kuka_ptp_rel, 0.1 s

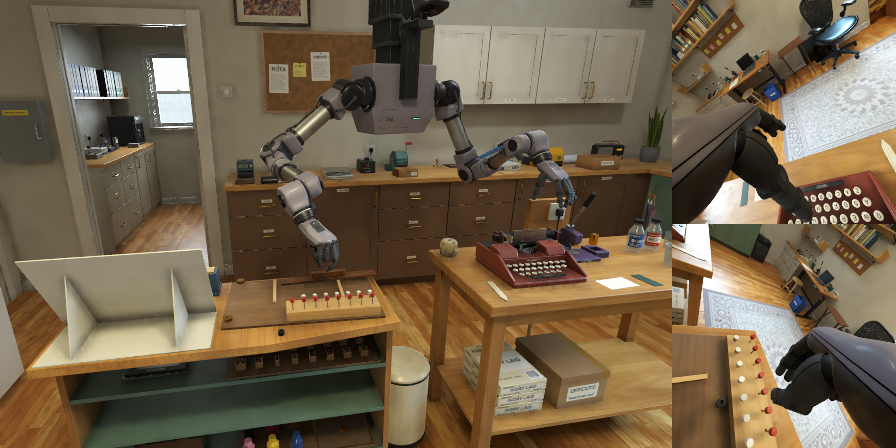R joints -11 54 97 71 -50 -33, 424 -490 1012, 1 -2 -100, 86 51 0, 18, tips 15 31 124, 22 64 126, 5 64 126, -11 40 66, -27 37 59. L joints 6 22 119 19 -86 10, 488 351 1126, 0 0 -100, -100 0 0, 96, tips 15 12 123, 26 -105 124, 5 -106 125, -16 -106 122, -40 -102 103. Torso joints 666. Base. Camera 1420 -920 1478, -86 41 -30, 43 90 -1

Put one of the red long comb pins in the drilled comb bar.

R: PTP_REL {A1 -0.16, A2 -0.10, A3 0.16, A4 -0.14, A5 0.06, A6 0.13}
R: GRIP(18.2)
L: PTP_REL {A1 -0.14, A2 0.31, A3 0.08, A4 0.19, A5 0.06, A6 0.14}
SET_base({forward -12.6, left 8.7, turn_left 2.73})
